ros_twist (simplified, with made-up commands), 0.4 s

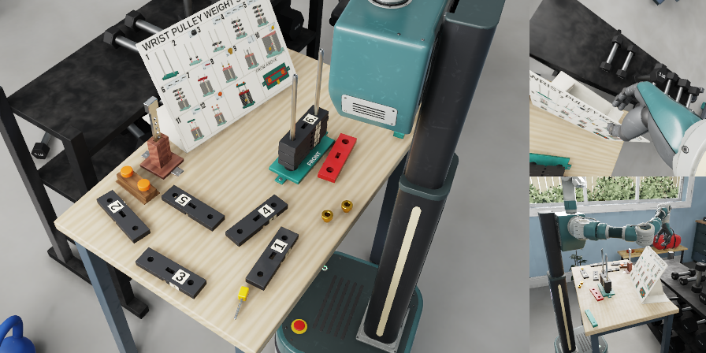R 579 -234 340, -48 14 -87, 80 -34 -49, 34, tips 15 22 125, 23 71 125, 7 71 125, -10 41 66, -21 39 60. Base. Camera -116 919 1108, 27 -61 -75, -92 -40 0

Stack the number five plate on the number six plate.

twist: {linear: {x: -0.004, y: -0.009, z: -0.087}, angular: {x: 0.00, y: 0.00, z: 0.00}}
gripper: {position: 0.034}
thumb: {thumb_x: 0.000, thumb_y: 0.000, thumb_z: 0.000}
index: {index_x: 0.000, index_y: 0.000, index_z: 0.000}
middle: {middle_x: 0.000, middle_y: 0.000, middle_z: 0.000}
ring: {ring_x: 0.000, ring_y: 0.000, ring_z: 0.000}
little: {little_x: 0.000, little_y: 0.000, little_z: 0.000}
cmd_vel: {linear: {x: 0.001, y: -0.001}, angular: {z: 0.000}}
